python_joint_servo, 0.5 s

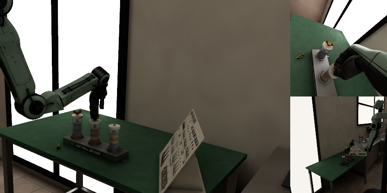R joints 30 13 99 30 -89 -51, 580 -153 191, 1 -1 -100, 89 46 1, 9, tips 19 40 150, 31 66 150, 7 71 149, -13 52 67. Torso joints 821. Base. Camera -812 -818 660, 94 27 -23, 29 -96 5
arm.servo_j([0.515, 0.223, 1.732, 0.529, -1.558, -0.898])
arm.gripper.move(0.009)
arm.move_thumb(0.019, 0.040, 0.150)
arm.move_index(0.031, 0.066, 0.150)
arm.move_middle(0.007, 0.071, 0.149)
arm.move_ring(-0.013, 0.052, 0.067)
torso.move(0.821)
base.move(0.000, 0.000, 0.000)

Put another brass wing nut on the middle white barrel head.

arm.servo_j([0.504, 0.262, 1.820, 0.558, -1.702, -0.874])
arm.gripper.move(0.025)
arm.move_thumb(0.019, 0.033, 0.149)
arm.move_index(0.031, 0.078, 0.150)
arm.move_middle(0.007, 0.080, 0.149)
arm.move_ring(-0.013, 0.050, 0.072)
